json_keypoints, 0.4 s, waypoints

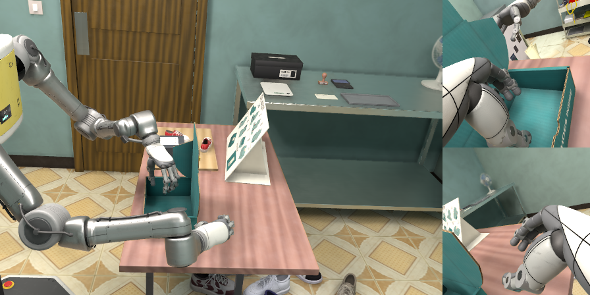R 762 -210 139, -7 88 -47, 98 15 14, 45, tips 14 20 134, 25 81 135, 7 81 135, -11 82 131. L 591 9 124, 1 -16 -99, -71 70 -12, 60, tips 12 -13 134, 25 -89 135, 7 -89 135, -12 -89 131. Base. Camera 666 -1244 922, 9 89 -45, 99 -6 8
{"right": {"points": [770.2, -316.3, 195.2, 729.8, -215.4, 134.8, 793.6, -205.5, 143.7], "thumb": [13.6, 20.1, 134.2], "index": [24.9, 81.4, 135.3], "middle": [6.9, 81.4, 134.8], "ring": [-11.5, 81.8, 131.4]}, "left": {"points": [589.9, 27.5, 242.1, 563.0, 36.6, 118.9, 619.3, -19.2, 128.3], "thumb": [12.4, -12.7, 133.6], "index": [25.0, -88.7, 135.3], "middle": [6.5, -88.8, 135.1], "ring": [-11.9, -89.2, 131.0]}, "base": [0.0, 0.0, 0.000]}

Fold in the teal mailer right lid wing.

{"right": {"points": [789.0, -271.3, 163.0, 749.7, -158.0, 130.0, 814.8, -154.0, 130.8], "thumb": [13.3, 19.5, 134.1], "index": [24.9, 81.3, 135.2], "middle": [6.8, 80.8, 134.6], "ring": [-11.5, 81.9, 130.9]}, "left": {"points": [623.2, -14.2, 169.6, 598.5, 15.2, 49.1, 648.7, -47.4, 50.2], "thumb": [12.6, -12.0, 133.5], "index": [25.0, -88.8, 135.3], "middle": [6.5, -89.2, 135.1], "ring": [-11.8, -89.4, 131.0]}, "base": [0.1, -0.3, 0.000]}
